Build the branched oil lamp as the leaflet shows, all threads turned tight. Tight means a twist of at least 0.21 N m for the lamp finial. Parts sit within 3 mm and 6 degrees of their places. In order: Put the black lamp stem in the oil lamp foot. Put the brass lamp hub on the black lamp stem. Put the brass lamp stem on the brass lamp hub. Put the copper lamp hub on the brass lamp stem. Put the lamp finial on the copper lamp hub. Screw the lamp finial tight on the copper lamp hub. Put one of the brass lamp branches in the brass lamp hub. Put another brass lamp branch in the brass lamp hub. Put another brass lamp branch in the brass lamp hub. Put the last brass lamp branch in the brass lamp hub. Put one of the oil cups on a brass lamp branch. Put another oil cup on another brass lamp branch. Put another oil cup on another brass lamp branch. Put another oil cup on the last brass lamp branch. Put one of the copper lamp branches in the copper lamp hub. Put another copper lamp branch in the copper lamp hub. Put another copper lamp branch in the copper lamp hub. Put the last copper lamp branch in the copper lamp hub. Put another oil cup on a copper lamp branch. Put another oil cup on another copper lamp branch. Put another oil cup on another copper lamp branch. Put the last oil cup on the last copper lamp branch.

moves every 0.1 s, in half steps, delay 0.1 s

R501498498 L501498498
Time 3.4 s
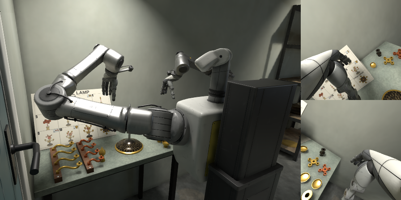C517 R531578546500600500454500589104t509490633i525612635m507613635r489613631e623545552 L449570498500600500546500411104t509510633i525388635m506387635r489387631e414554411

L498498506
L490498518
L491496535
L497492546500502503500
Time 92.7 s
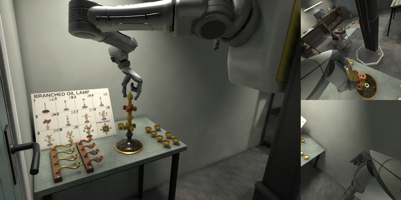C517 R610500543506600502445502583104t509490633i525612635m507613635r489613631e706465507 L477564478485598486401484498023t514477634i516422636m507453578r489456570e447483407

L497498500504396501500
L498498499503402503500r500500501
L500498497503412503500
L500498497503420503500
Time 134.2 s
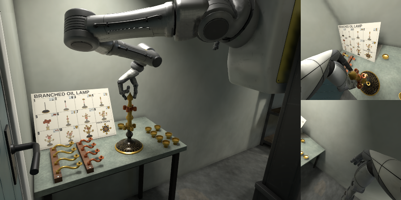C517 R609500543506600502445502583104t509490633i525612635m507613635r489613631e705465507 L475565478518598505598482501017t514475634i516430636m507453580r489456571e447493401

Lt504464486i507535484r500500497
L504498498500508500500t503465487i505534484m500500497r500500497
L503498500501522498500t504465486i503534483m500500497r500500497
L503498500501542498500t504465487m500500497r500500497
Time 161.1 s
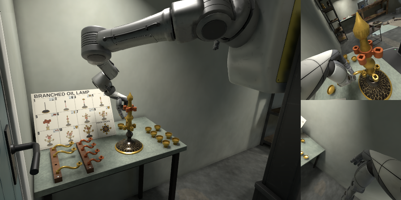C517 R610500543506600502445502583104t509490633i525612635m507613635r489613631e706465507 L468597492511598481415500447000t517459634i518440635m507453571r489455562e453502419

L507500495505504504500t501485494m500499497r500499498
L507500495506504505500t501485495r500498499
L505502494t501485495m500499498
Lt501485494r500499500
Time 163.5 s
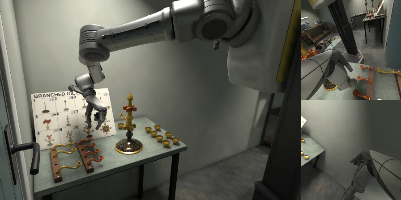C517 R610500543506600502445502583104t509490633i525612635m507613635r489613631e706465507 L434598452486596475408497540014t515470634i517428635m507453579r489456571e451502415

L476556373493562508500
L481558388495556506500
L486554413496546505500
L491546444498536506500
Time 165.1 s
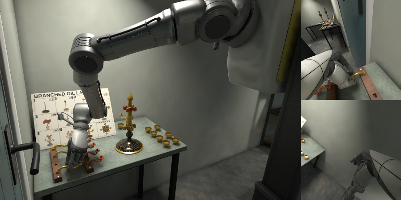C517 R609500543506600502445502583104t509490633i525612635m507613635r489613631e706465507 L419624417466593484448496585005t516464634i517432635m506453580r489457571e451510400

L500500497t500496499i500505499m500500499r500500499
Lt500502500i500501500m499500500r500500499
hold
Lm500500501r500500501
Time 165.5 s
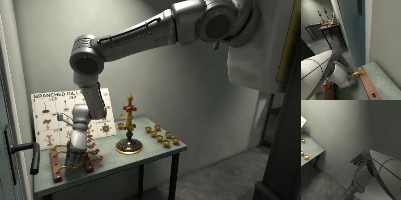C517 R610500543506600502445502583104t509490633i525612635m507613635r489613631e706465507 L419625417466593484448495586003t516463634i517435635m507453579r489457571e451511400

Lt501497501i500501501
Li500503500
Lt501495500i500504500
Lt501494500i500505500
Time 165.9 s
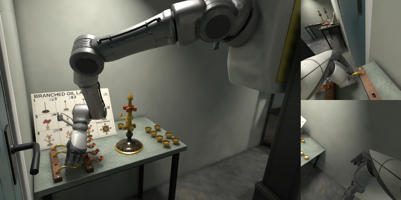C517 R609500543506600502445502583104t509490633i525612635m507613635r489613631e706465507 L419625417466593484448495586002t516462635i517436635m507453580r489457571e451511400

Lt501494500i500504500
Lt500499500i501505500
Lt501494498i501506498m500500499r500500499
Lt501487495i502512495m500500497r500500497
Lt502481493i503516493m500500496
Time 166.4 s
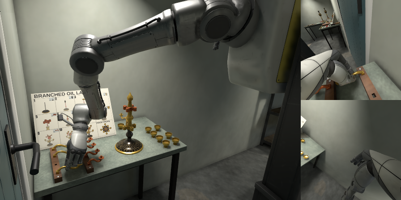C517 R610500543506600502445502583104t509490633i525612635m507613635r489613631e706465507 L419625417466593484448495586000t517461635i517439636m507453580r489457571e451511400

Lt502482493r500500497
L504494498t502482493i503517493m500500497r500500497
L504492498t502483493m500500497r500500497
L501486498t502483494m500500497r500500497
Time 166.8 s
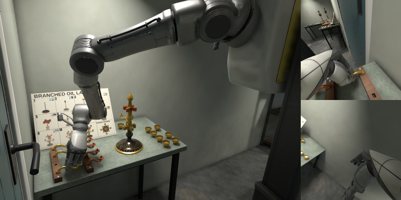C517 R609500543506600502445502583104t509490633i525612635m507613635r489613631e706465507 L419625416466593484448495586000t517459634i518439635m507453576r489457567e451511400

L503478500t502483494m500500497r500499497
L503472500t502483494m500500497r500499497
L503470500t502482494m500500497r500499497
L501474498t502482494m500500497r500499497
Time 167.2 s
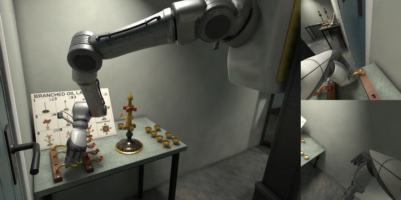C517 R609500543506600502445502583104t509490633i525612635m507613635r489613631e706465507 L419621417466593484448495586000t517459634i517440635m507453572r489456564e450508399

Lt502482494m500500497
Lt502482494m500499497r500499499
Lt502482493r500498499
Lt502482493m500499499
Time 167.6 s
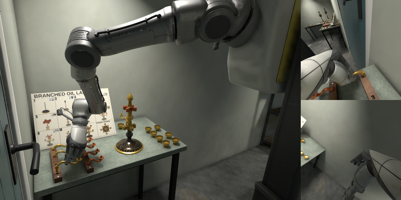C517 R609500543506600502445502583104t509490633i525612635m507613635r489613631e706465507 L419619417466593484448495586000t517459635i517439635m507452569r489455561e449506398

L509488502500502500500t502482493
L520476507500508500500t502483493e495478503
L541462520501520498500t502483494
L566456534501534496500t502483494
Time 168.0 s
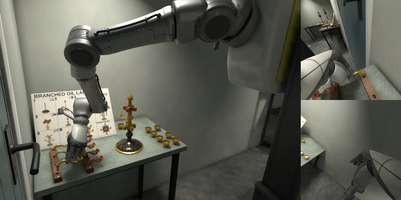C517 R609500543506600502445502583104t509490633i525612635m507613635r489613631e706465507 L420617417465593485450495587000t517459634i517439635m507452568r489453560e449504398

L592454546501548493500t502482494
L611456555502556491500t502482494
L619456559501562490500t502482494
L622458561499564489500t502482493
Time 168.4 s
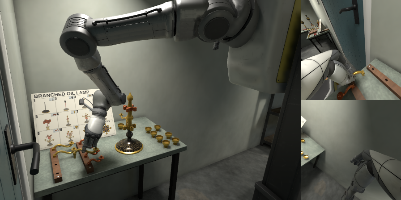C517 R610500543506600502445502583104t509490633i525612635m507613635r489613631e706465507 L437608427466594497479496598000t517459635i517439635m507452568r489453560e447496397

L625458561498568490500t502482493
L624458558498570493500t502482493
L623456557500574497500t502483493
L621454556502580501500t502483494
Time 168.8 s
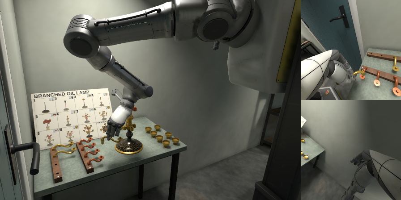C517 R610500543506600502445502583104t509490633i525612635m507613635r489613631e706465507 L462600440474596511526496596000t517459634i517439635m507452568r489453560e448497403

L611456552505582504500t502483494e519522567
L594460545505580504500t502482494e519500575
L565474538502564501500t502482494i503517494e516480573
L533492532500540500500t502482494e512478556
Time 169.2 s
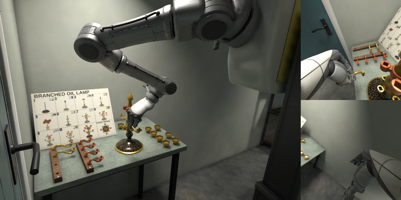C517 R610500543506600502445502583104t509490633i525612635m507613635r489613631e706465507 L485591451483595525574496567000t517459634i517439635m507452568r489453560e451501416

L511504521501518498500t502482493e509488532
L501504508501506498500t502483493e504496511
L500500500t502483494e500500500
Lt502483494i503518493
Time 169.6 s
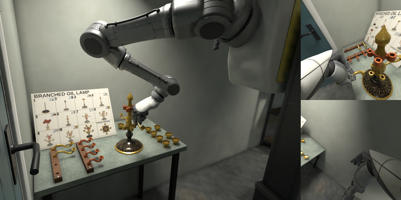C517 R610500543506600502445502583104t509490633i525612635m507613635r489613631e706465507 L489590456488595528585495552000t517458634i518439636m507452568r489453560e453498423

Lt502483494
L496498507499500502500t502483494
L486498522496502502500t502483494
L480500533495502503500t502483494e508482528
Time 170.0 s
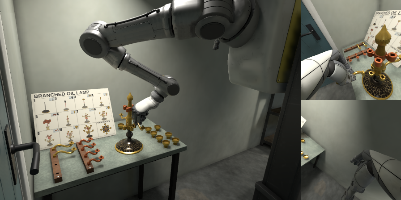C517 R610500543506600502445502583104t509490633i525612635m507613635r489613631e706465507 L489590456488595528585496552000t517459634i518439636m507452568r489453560e453498423

L481502531495502503500t502483494e509476535
L486502522t502483494e509478532
L492500512t502483494
L497502503t502483494
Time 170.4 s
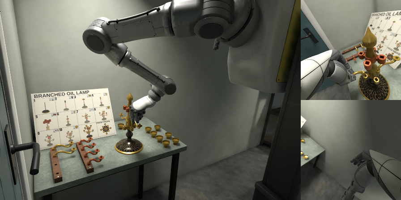C517 R610500543506600502445502583104t509490633i525612635m507613635r489613631e706465507 L485591463487596525586499551000t517459634i518439636m507452568r489453560e454494428

L500502500t502483494
L501506498t502483494
L501506498t502483494
L501504498t502483494
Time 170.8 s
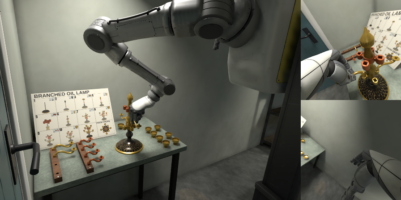C517 R610500543506600502445502583104t509490633i525612635m507613635r489613631e706465507 L485592463487596525586499551000t517459634i518439636m507452568r489453560e455494429

L501504498t502483494
L501502496t502483494
L502502494t502483494
L502502494t502483494
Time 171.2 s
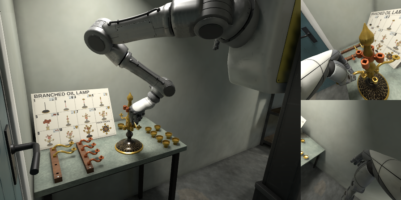C517 R610500543506600502445502583104t509490633i525612635m507613635r489613631e706465507 L485593463487596525586499551000t517459634i518439636m507452568r489453560e455495429

L503504497t502483494
L501504498t502483494
L500506500t502483494
L498504499t502483494
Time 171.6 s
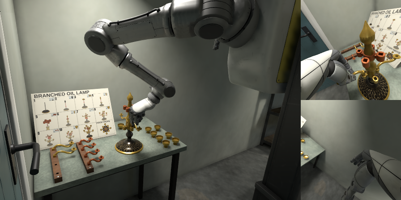C517 R610500543506600502445502583104t509490633i525612635m507613635r489613631e706465507 L485594463487596525586499551000t517459634i518439636m507452568r489453560e455496430

Lt502483494
Lt502483494
L501498498t502483494
hold
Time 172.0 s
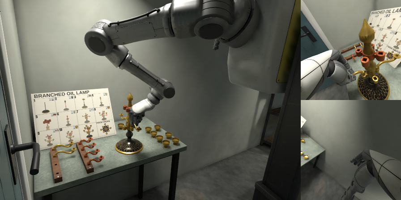C517 R610500543506600502445502583104t509490633i525612635m507613635r489613631e706465507 L485595463487596525586499551000t517459634i518439636m507452568r489453560e455496430

L501500498
L501506498
L500508497
L498508499
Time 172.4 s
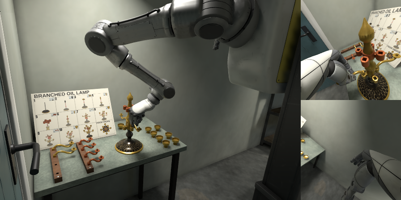C517 R610500543506600502445502583104t509490633i525612635m507613635r489613631e706465507 L485596463487596525586499551000t517459634i518439636m507452568r489453560e455497430

L500508500
L500506500
hold
hold
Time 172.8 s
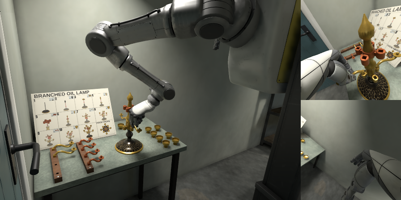C517 R610500543506600502445502583104t509490633i525612635m507613635r489613631e706465507 L485597463486596525586499551000t517459634i518439636m507452568r489453560e456497430

L498494499
L498484499
L500476500
L503472497
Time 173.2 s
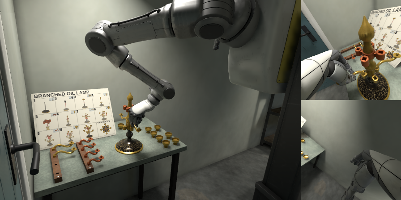C517 R610500543506600502445502583104t509490633i525612635m507613635r489613631e706465507 L485595464487596525586499551000t517459634i518439636m507452568r489453560e455496430

L503470497
L504472495
L510482485
L519492469
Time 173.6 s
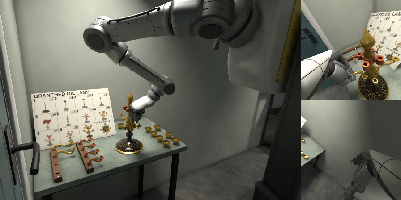C517 R610500543506600502445502583104t509490633i525612635m507613635r489613631e706465507 L485590463487596525586499551000t517459634i518439636m507452568r489453560e454493429

L521498460
L521498460
L515498473
hold
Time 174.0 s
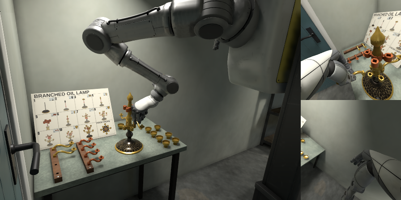C517 R610500543506600502445502583104t509490633i525612635m507613635r489613631e706465507 L489590457487596525586499551000t517459634i518439636m507452568r489453560e454495428

hold
L501500498
hold
hold
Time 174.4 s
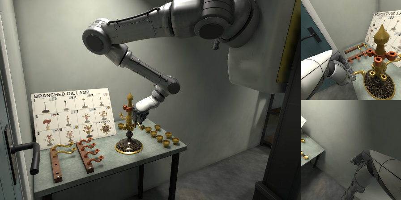C517 R610500543506600502445502583104t509490633i525612635m507613635r489613631e706465507 L489590456487596525586499551000t517459634i518439636m507452568r489453560e454495428

L500498497
L500500497
hold
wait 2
L491500516497498500500
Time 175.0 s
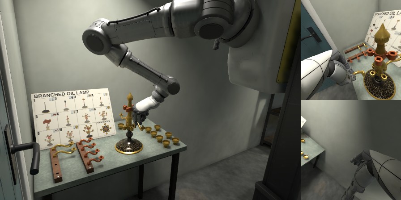C517 R610500543506600502445502583104t509490633i525612635m507613635r489613631e706465507 L489590455487596525586499551000t517459634i518439636m507452568r489453560e454495427

L482500532496496499500
L480502538
L484502531498496499500
L489502519
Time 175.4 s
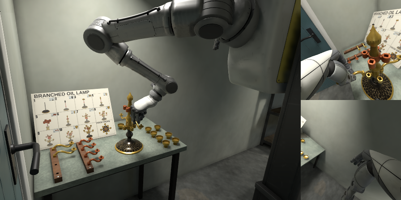C517 R610500543506600502445502583104t509490633i525612635m507613635r489613631e706465507 L486591461487597522585499553000t517459634i518439636m507452568r489453560e455493430

L493502508
L500502500
L501504498
L501506498
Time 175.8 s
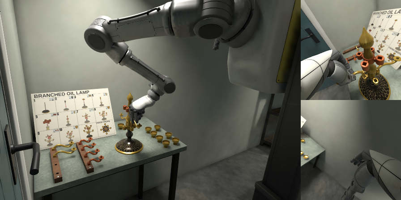C517 R610500543506600502445502583104t509490633i525612635m507613635r489613631e706465507 L485592463487597522584499554000t517459634i518439636m507452568r489453560e455493430

L500506497
L501504496
L501502496
L501502496
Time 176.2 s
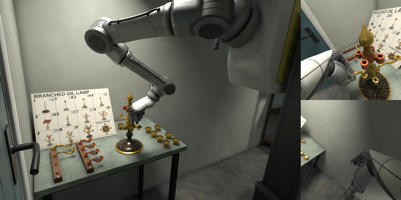C517 R610500543506600502445502583104t509490633i525612635m507613635r489613631e706465507 L485593463487597522584499554000t517459634i518439636m507452568r489453560e455494430

L502502494
L503502497
L501504498
L500506500
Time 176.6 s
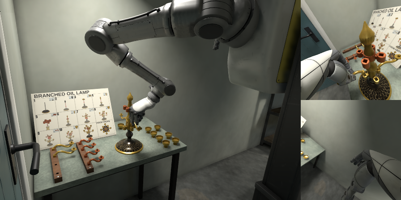C517 R610500543506600502445502583104t509490633i525612635m507613635r489613631e706465507 L485594463487597522584499554000t517459634i518439636m507452568r489453560e455495430

L500506500
hold
hold
hold
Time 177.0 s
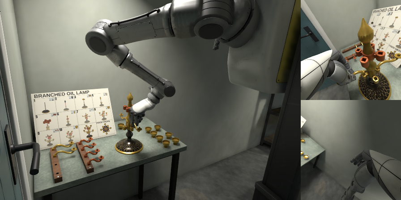C517 R610500543506600502445502583104t509490633i525612635m507613635r489613631e706465507 L485595463487597522584499554000t517459634i518439636m507452568r489453560e456496431

L500502497
L498508499
L501510498
L501508498
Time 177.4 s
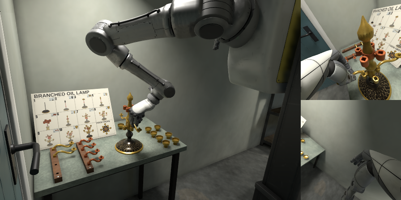C517 R610500543506600502445502583104t509490633i525612635m507613635r489613631e706465507 L485596463487597522584499554000t517459634i518439636m507452568r489453560e456496431

L501506498
hold
L500506500
hold
hold
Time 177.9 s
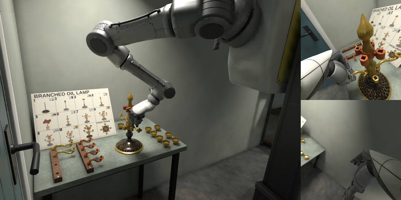C517 R610500543506600502445502583104t509490633i525612635m507613635r489613631e706465507 L485597463486597522584499554000t517458634i518439636m507452568r489453560e456497431

L498504499
L497502500
L499502502
L499504502
hold
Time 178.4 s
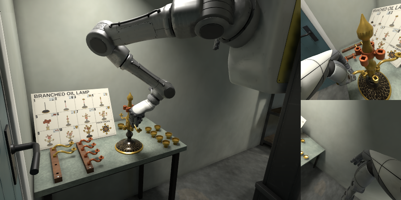C517 R610500543506600502445502583104t509490633i525612635m507613635r489613631e706465507 L485597463487597522584499554000t517459634i518439636m507452568r489453560e456497431

L499506502
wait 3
Lt502492498i501509497
L498502499t500499500i500501500
L499494486500496500500t500501500i500499500
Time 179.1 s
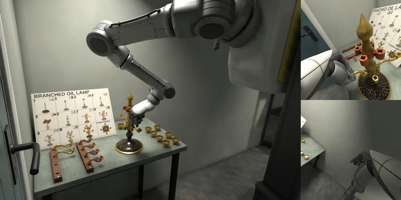C517 R610500543506600502445502583104t509490633i525612635m507613635r489613631e705465507 L485597463487597522584499554000t517460635i517439636m507452568r489453560e456497431

L497484470500490500500
L486474456500476500500t500500499i500499499
L465466446498460499500t500499499i500498500
L434468442495440493500t499504499i499495500m500500501r500501501
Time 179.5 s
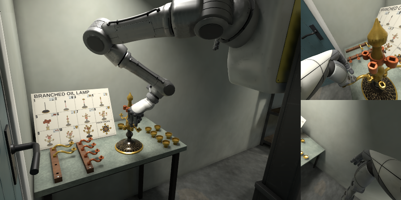C517 R610500543506600502445502583104t509490633i525612635m507613635r489613631e706465507 L483594458484597520578499563000t517461635i518438635m507452568r489453560e454495428

L406474444491426489500t499508500i499492500m500501505r500502505
L389488454492422488500t499509500i499492500m500501504r500503507
L390500468497428492500i499494500m500501508r500503507
L411508480501442496500m500500505r500501506
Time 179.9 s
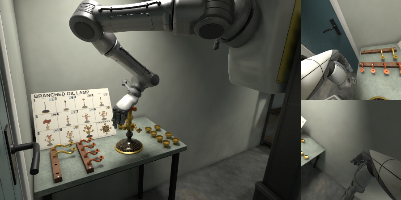C517 R610500543506600502445502583104t509490633i525612635m507613635r489613631e706465507 L464590447484598508538499592011t515469634i517430635m507453572r489456566e449484414

L437508487502460501500m499499504r500500504
L461504493502476504500m499500502r500500503
L477502496502486504500m500500502
L489500498502492501500m500500502
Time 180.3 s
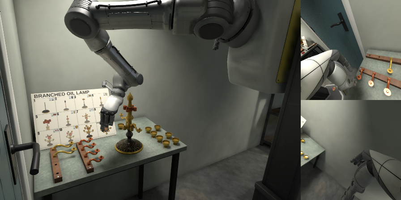C517 R609500543506600502445502583104t509490633i525612635m507613635r489613631e706465507 L451592445482598505512498599014t515470634i516428636m506453577r489456571e447482409

Lm500500502
Lm500500502
hold
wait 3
L503498500
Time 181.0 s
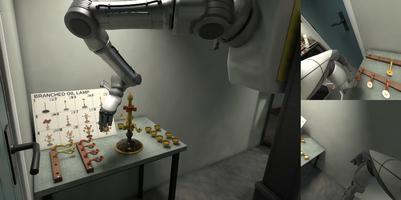C517 R610500543506600502445502583104t509490633i525612635m507613635r489613631e706465507 L450592444482598504510497599014t515471634i516428636m507453580r489457571e447482409

hold
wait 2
R503500497 L501496498
R503504497
R503510497e497512503 Le499504502
